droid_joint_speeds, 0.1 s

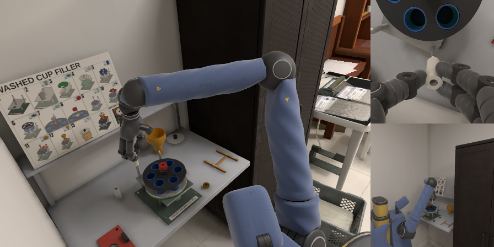R joints 157 14 -118 98 -64 55 55, 639 55 222, 16 9 -98, -50 87 0, 11, tips 0 -18 177, 15 14 178, -15 16 178. Torso joints 228. Base. Camera -143 290 838, 71 -45 -54, -58 -81 -10

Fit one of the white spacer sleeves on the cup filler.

[-0.04, 0.02, 0.01, 0.04, 0.02, -0.06, 0.03, 1.00, 0.000, 0.000, 0.000, 0.000, 0.000, 0.000, 0.000, 0.000, 0.000, 0.000, 0.000, 0.000, 0.00]
